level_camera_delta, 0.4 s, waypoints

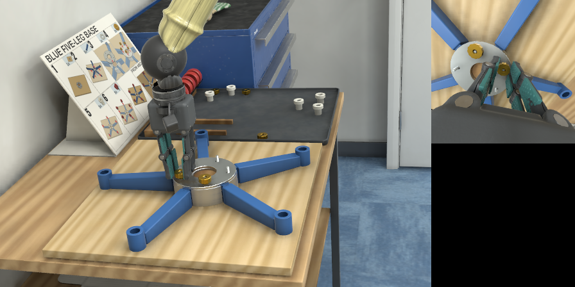R -130 565 1139, 1 100 0, -97 1 25, 24. Base. Camera 657, -4 42 91, 99 10 0

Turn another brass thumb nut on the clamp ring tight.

R498499500500546501476 B500500500
